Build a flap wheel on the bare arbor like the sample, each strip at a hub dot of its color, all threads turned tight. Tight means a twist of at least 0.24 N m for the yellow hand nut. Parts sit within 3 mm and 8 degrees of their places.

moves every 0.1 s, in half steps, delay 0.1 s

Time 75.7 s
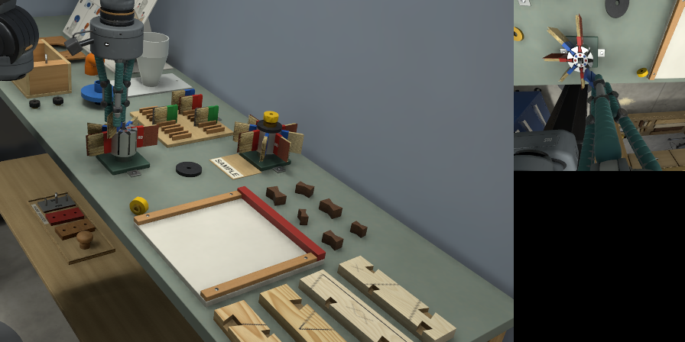C528 R445638550500600500599500483015e395533557

R500508500500498500500
R500512502
R500516502
R500520502
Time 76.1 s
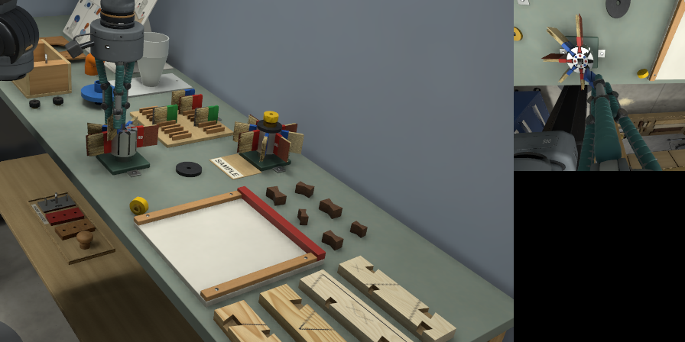C528 R445640550500600500599500484015e396533557

R500522502
R500528502
R498536500
R500540500
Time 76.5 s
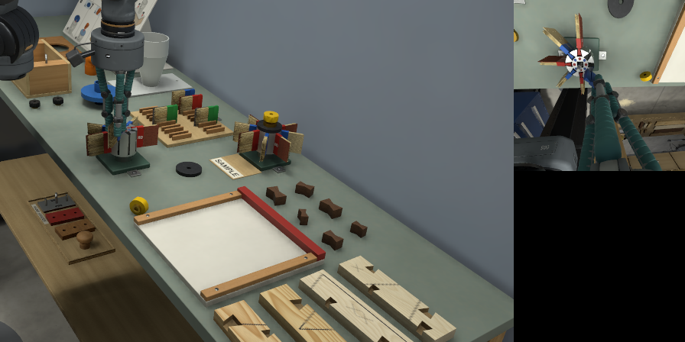C528 R445644550500600500599500484015e399534557

R500538500
R500528500
R500520502
hold
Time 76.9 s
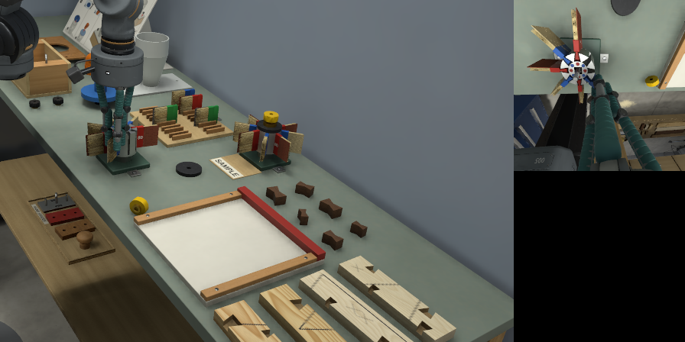C528 R445653550500600500599500483015e405535556

R500502500
hold
hold
R500500500500502500510
hold
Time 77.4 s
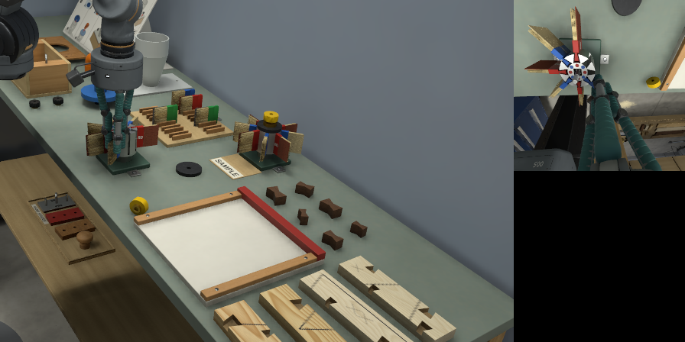C528 R445654550500600500599500484015e406535556

hold
hold
hold
hold
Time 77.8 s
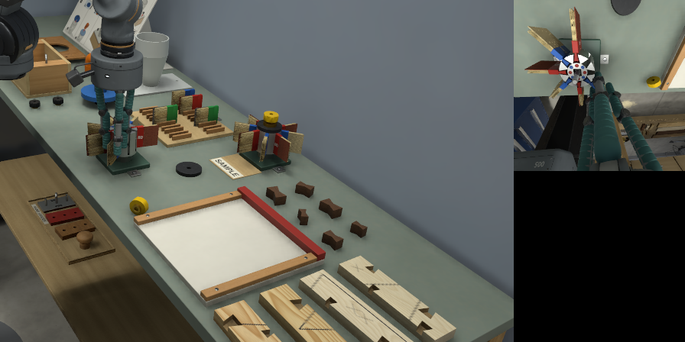C528 R445654550500600500598500483025e406535556

R500484500
R500458500
R506426513500502500505
R513402539500506500500e447490529
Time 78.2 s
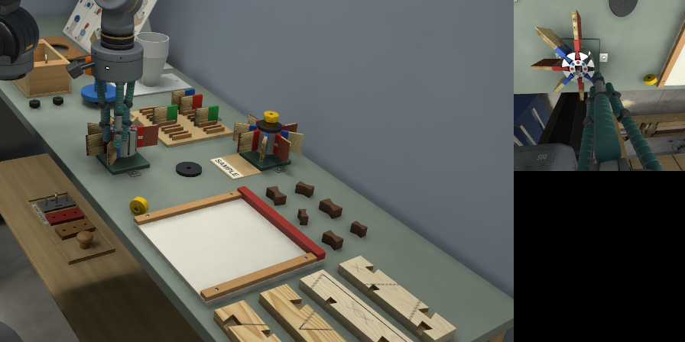C528 R445648551500600500598500482025e403535557

R526406571500512500500
R538432602498520502500
R546460621500528502500
R549480631500532500500
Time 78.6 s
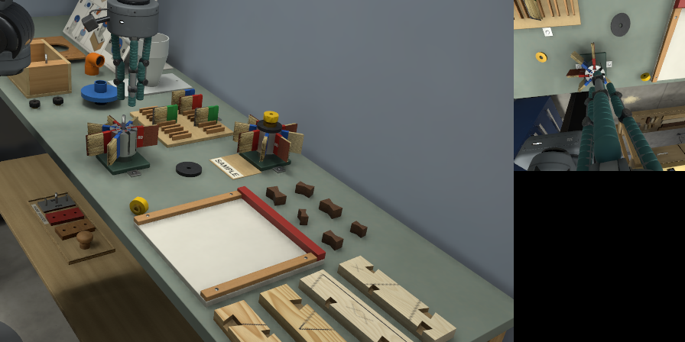C528 R450631564500600500597499474030e396533564

R548492635502534500500
R548498637502534500500
R550502637502534498500
R550502637502534498500
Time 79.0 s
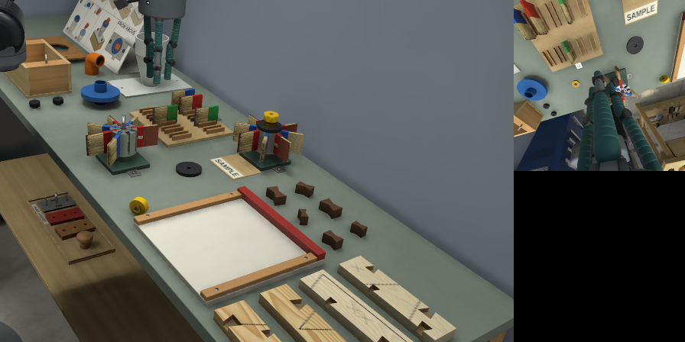C528 R460628592499600499587500452030e406538576

R550506635502534498500
R550516633502534498500
R546544619502532498500
R537580598504530497500
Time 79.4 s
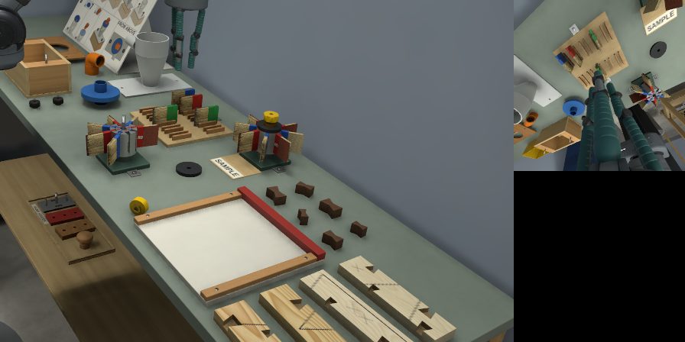C528 R471630623499600499571500429030e419549592

R525594567504524497500
R513584535504516497500
R506556511504510497500
R502524502
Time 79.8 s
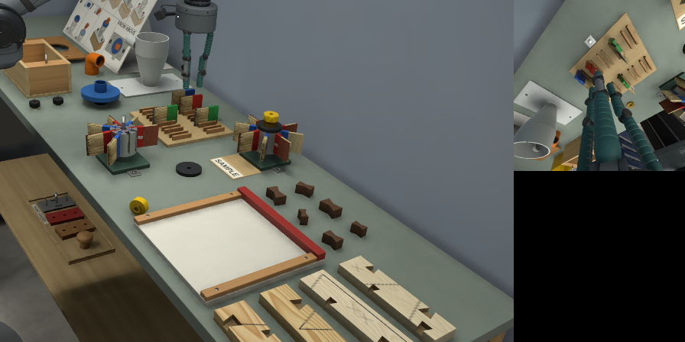C528 R475648635499600499559500419030e427563603

R502506500
hold
R500500500500500500500
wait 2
R498510500
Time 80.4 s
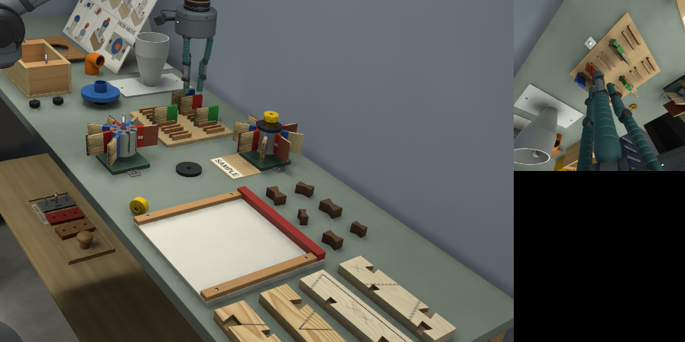C528 R475649635500600500558500418030e427563603

R498522500
R498536500
R500544500
R500538500
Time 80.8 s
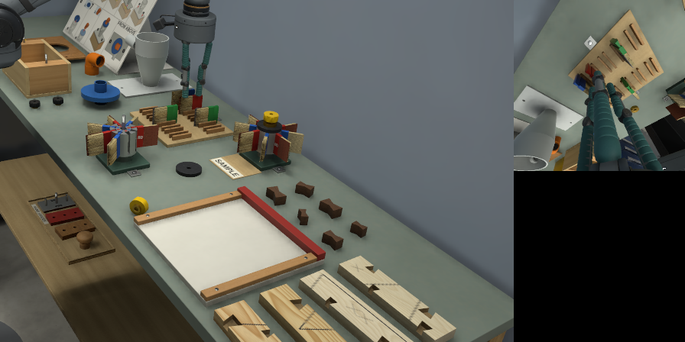C528 R475654635500600500558500418030e427564604

R500524500500500500479
R500510500
hold
R500502500
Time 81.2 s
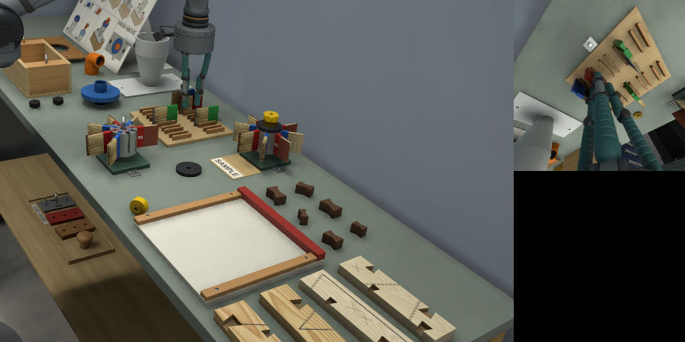C528 R475660635500600500558500418022e428566605

hold
hold
hold
hold
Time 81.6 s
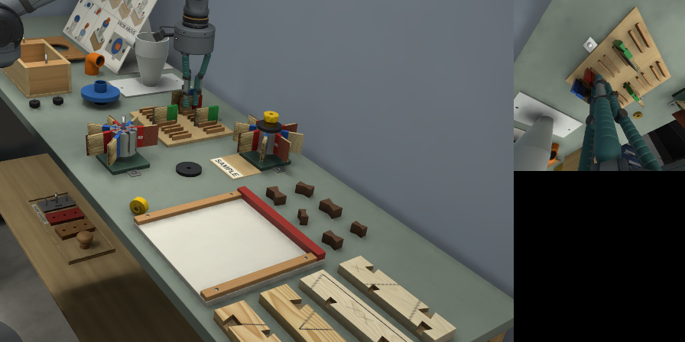C528 R475660635500600500558500419015e428566605

R500482500
R500458498500500500504
R499420494
R495400478500496500500
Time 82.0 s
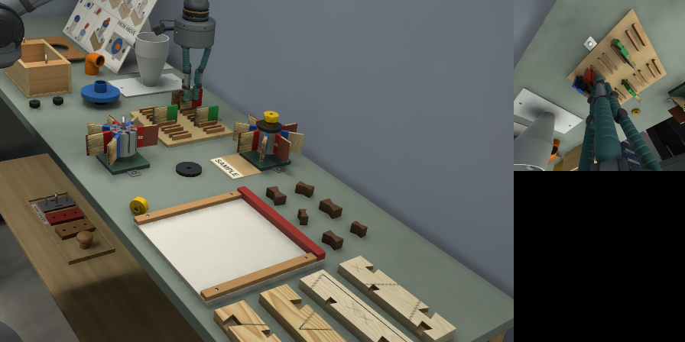C528 R475654635500600500558500419015e427565604

R483416436500478500500
R471448391498458502500e459428433
R468476363498438502500e458434423
R465494359498422502500
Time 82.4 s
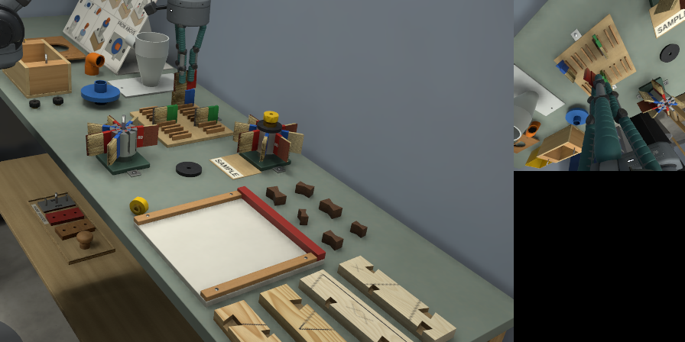C528 R471638619501600501574500433015e421552594

R465502359498414502500
R463500360496414503500
R463500360496414503500
R464500362498414502500
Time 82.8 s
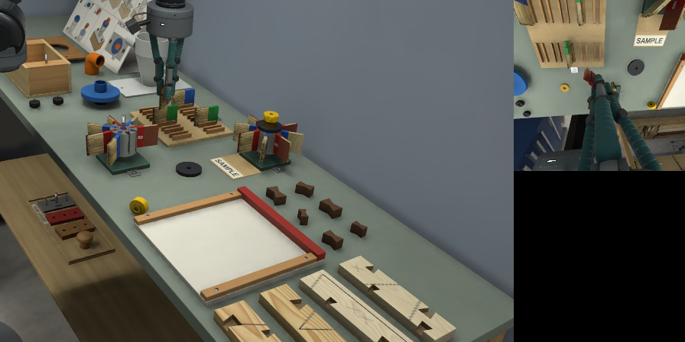C528 R464638589501600500599499489015e412540577

R466502361498416502500
R468502365498420500500
R473500391498438500500
R480500422498460502500
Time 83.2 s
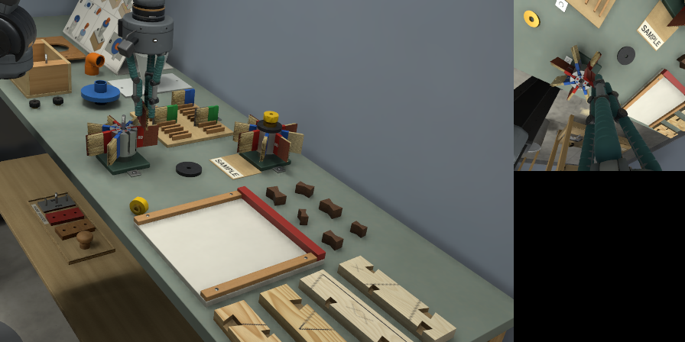C528 R457638561501600501589499546015e405535561

R489500459496480503500
hold
R500500500498498500500
hold
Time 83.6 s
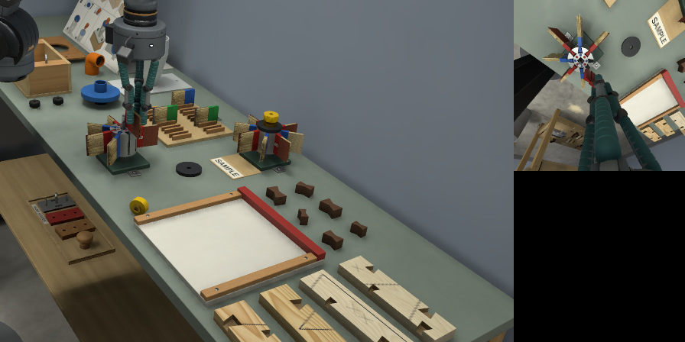C528 R455638553500600500582500557015e404534556

hold
R502506498
R502510498500502500500
R502514500
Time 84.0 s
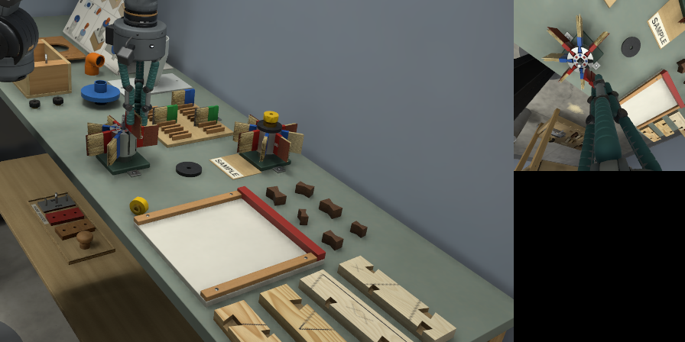C528 R455639553500600500582500558015e404534556

R500516500
R500518500
R498520502
R498528502
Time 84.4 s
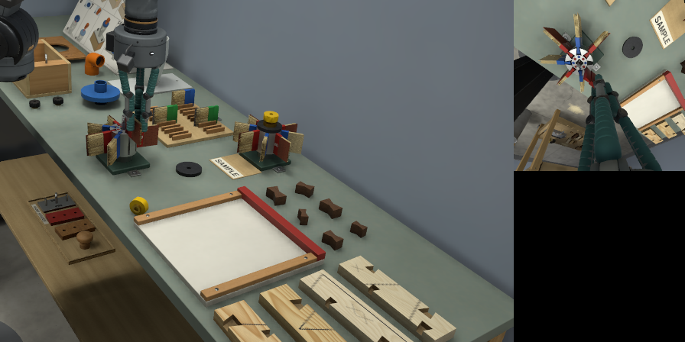C528 R455642553500600500582500557015e406535556

R500538502
R500540500
R500538500
R500530500
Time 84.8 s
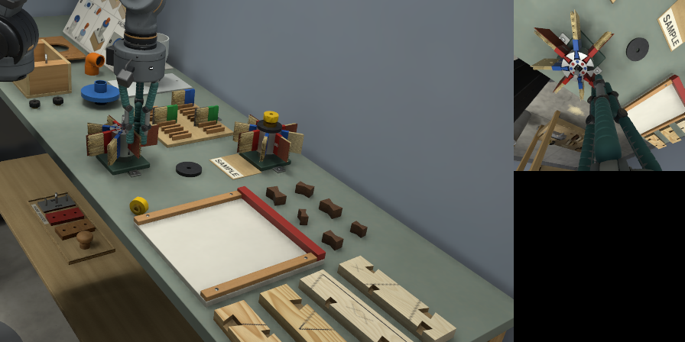C528 R455650553500600500582500557015e411536556

R500520500
hold
hold
hold
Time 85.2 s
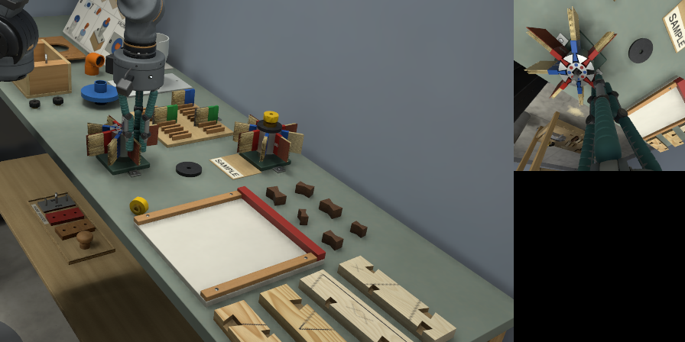C528 R455654553500600500582500557015e414538556

R500502500500500500510
hold
hold
hold
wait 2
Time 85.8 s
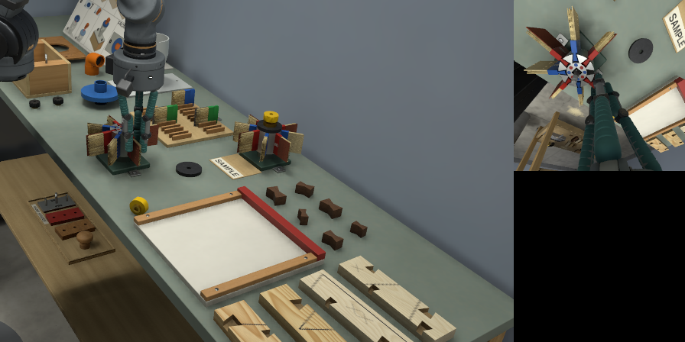C528 R455654553500600500582500557021e414538555

hold
hold
R500484502
R500456500
R502426514500504500505
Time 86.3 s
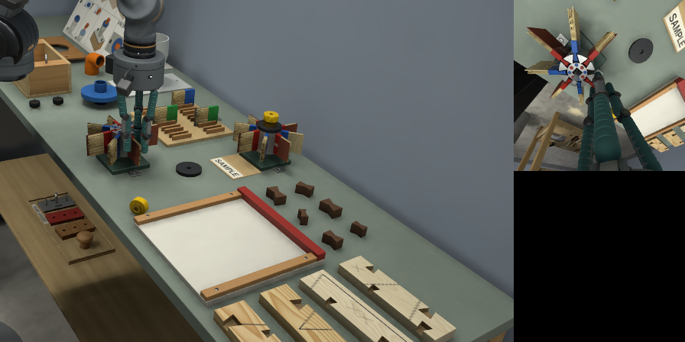C528 R455653553500600500582500557025e413537556

R507402539500512500500
R514406575500526500500e463494541
R518432609500542502500
R521460630500554502500
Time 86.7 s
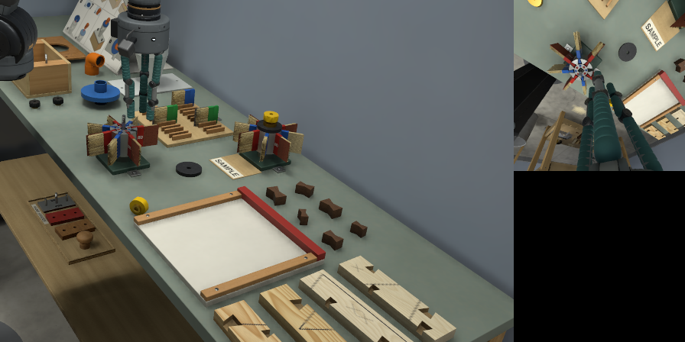C528 R456634561501600500587499549030e403534560

R526480638500564500500
R524492640500568500500
R523498642500568500500
R525500642502566498500
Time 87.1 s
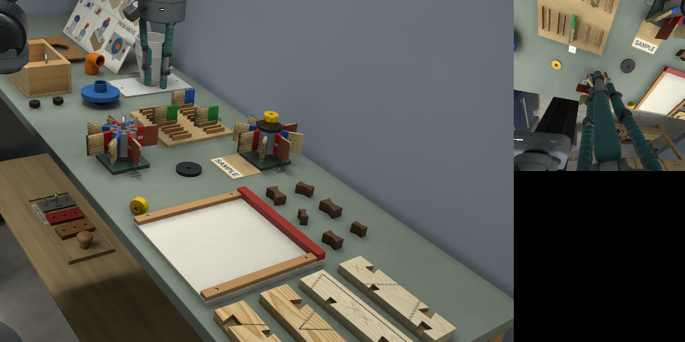C528 R461628590500600499600500506030e407538574

R527500642502566498500
R525506640502568498500
R525516640502568498500
R523542626502564498500
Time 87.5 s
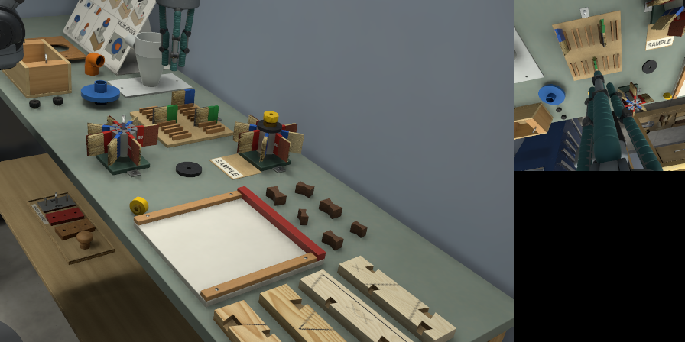C528 R466629620499600499591500457030e415547592

R520578602504560497500
R515594569504550497500
R508582533504534497500
R505554509504518497500
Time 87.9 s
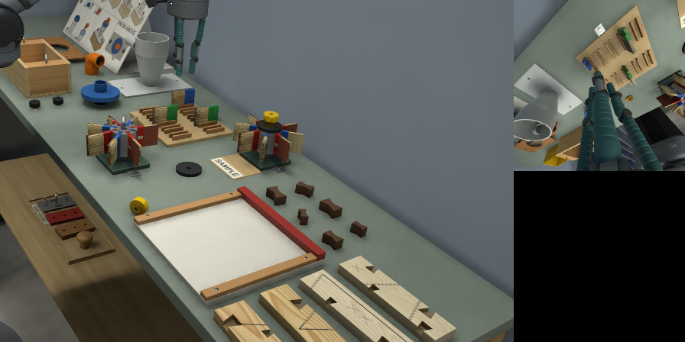C528 R469643642499600499564499423030e423562607

R502524500
hold
R502500500500500500500
hold
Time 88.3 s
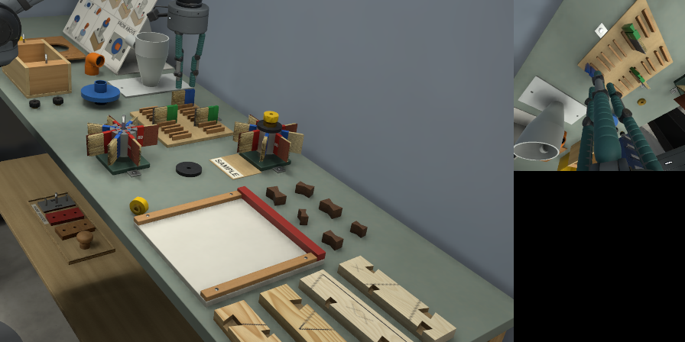C528 R469650643500600500557500418030e423564609

hold
R500500500
R498506500
R496514503
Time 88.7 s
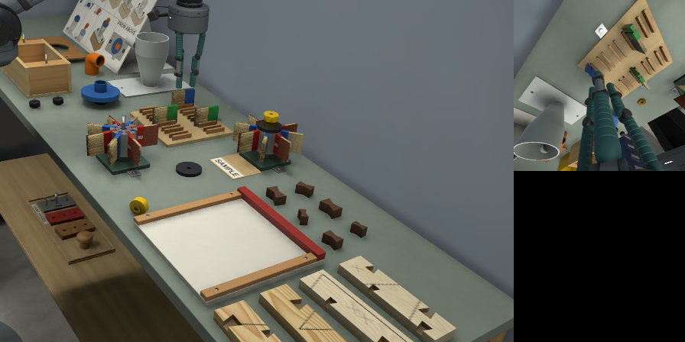C528 R470650643500600500557500418030e423565609

R498528502500498500500
R498540500
R500540500
R500528500
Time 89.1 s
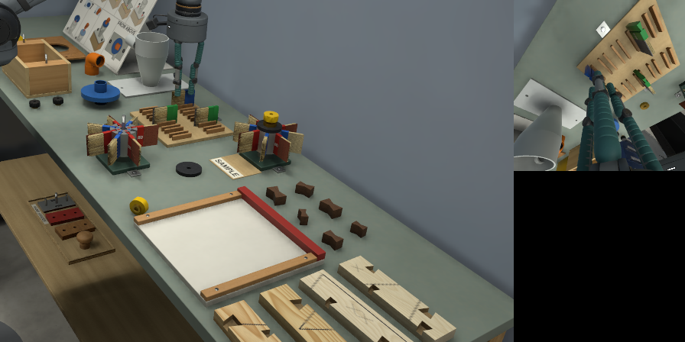C528 R469656643499600500558500419030e424566610

R500518500500500498479
R500508500
hold
R500500500
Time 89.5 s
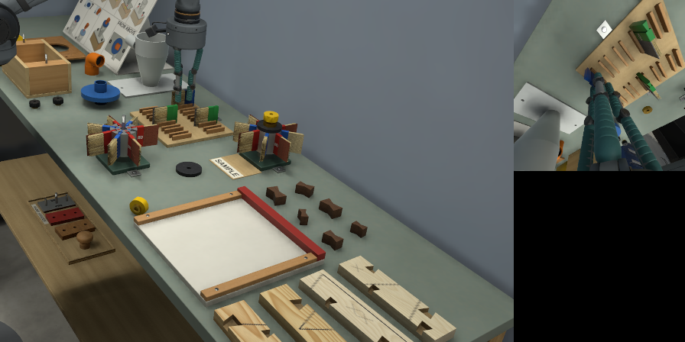C528 R469660643500600499558499419018e424567610

hold
hold
hold
hold
R500480500
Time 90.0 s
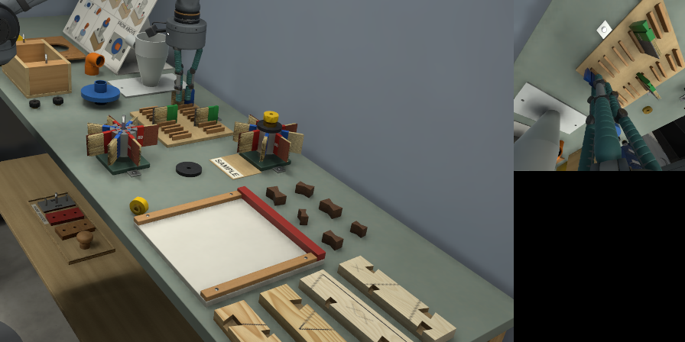C528 R469660643500600499558499419015e424567610

R500458500500500500504
R499426496
R498408486500496502500
R493418450500478502500
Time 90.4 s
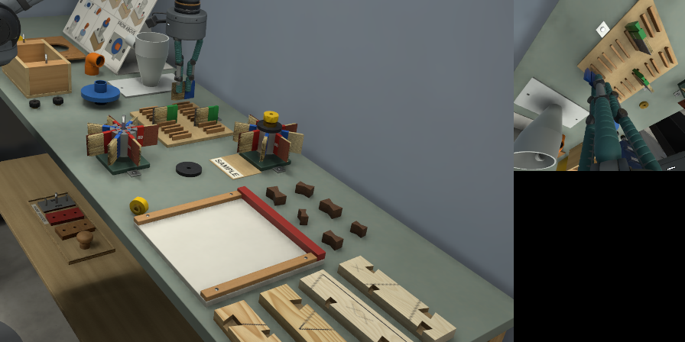C528 R469651643501600500558499419015e422564609

R491446414500454502500
R486472393500426502500e473440435
R485490385498404502500
R485498385496392501500
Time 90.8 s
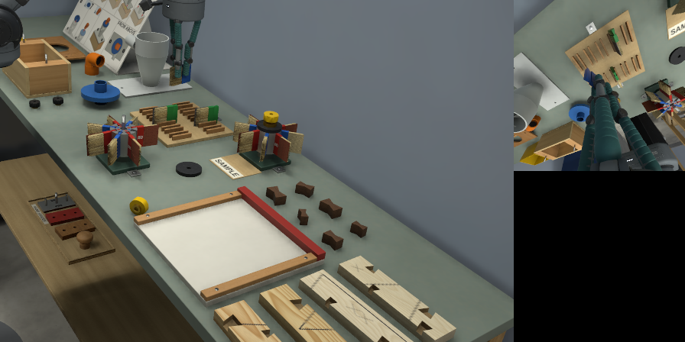C528 R468638628501600501581500442015e418551597

R487500383496388501500
R485502383498388502500
R485502385498388502500
R485500385498388502500
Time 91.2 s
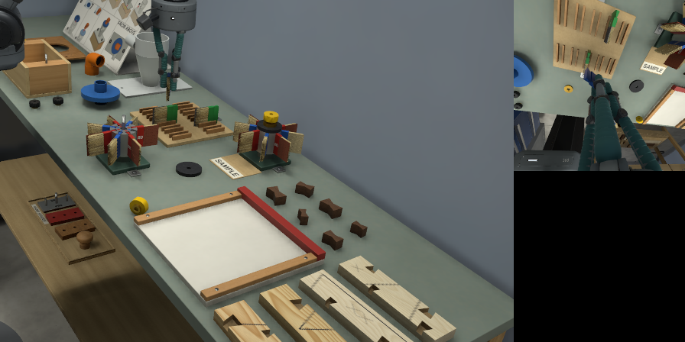C528 R465638606501600500600499508015e413542582

R485500385498388500500
R485500385498392500500
R486500391498402500500
R491500416498432502500e498492438
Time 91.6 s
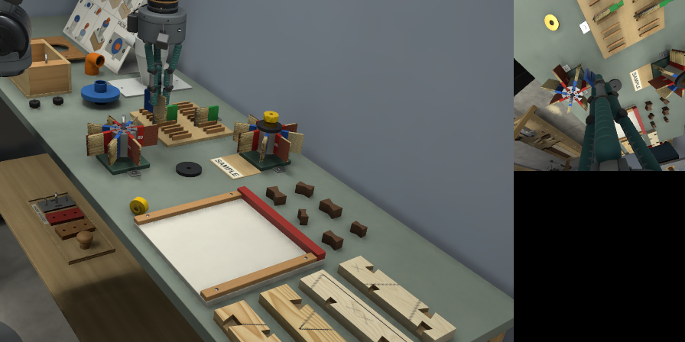C528 R462638578501600501554499584015e410537567

R495500444498462502500e506494435
R495500460498476502500e507496430
R497500474500486500500e503498449
R496500488502494500500
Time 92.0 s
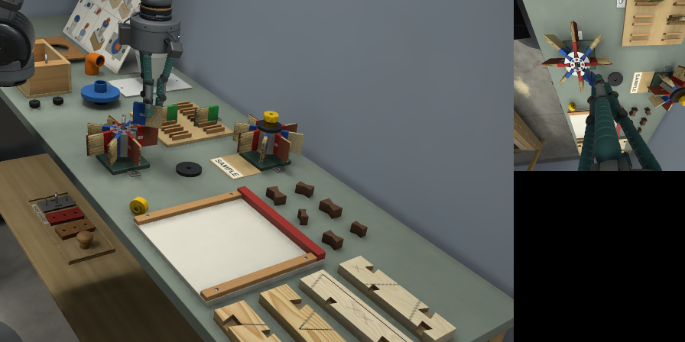C528 R460638564500600499520501598015e410535553

hold
hold
hold
hold
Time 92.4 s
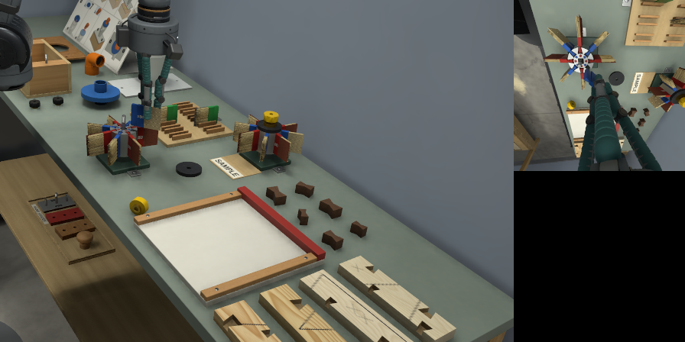C528 R460638563500600500517500599015e410535550

R502504502
R503510504
R500514502
R500518500
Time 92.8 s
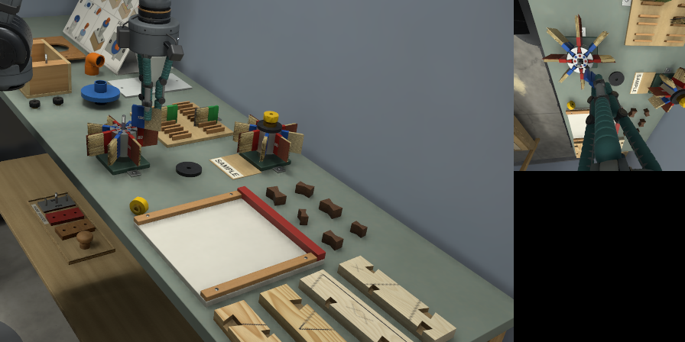C528 R460639563500600500517500599015e411535550

R498520500
R498522500
R498528500
R498536500
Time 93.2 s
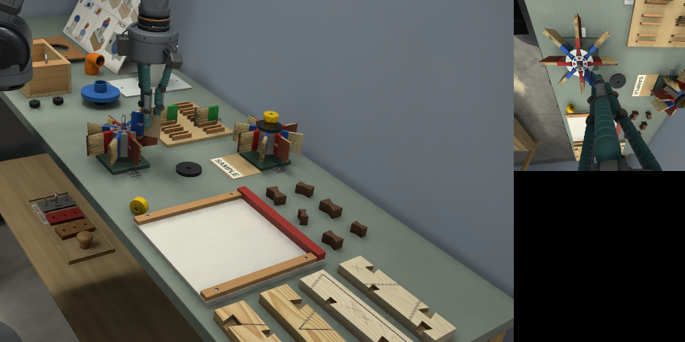C528 R460643563500600500517500599015e413536551

R500540500
R500538500
R500530500
R500520500
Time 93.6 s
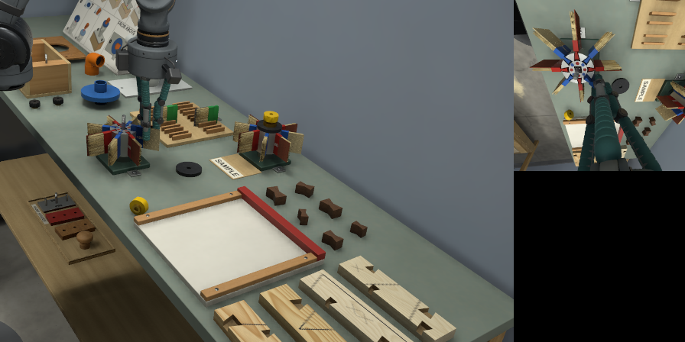C528 R460652563500600500517500599015e417538552

hold
hold
R498502500500502500510
hold
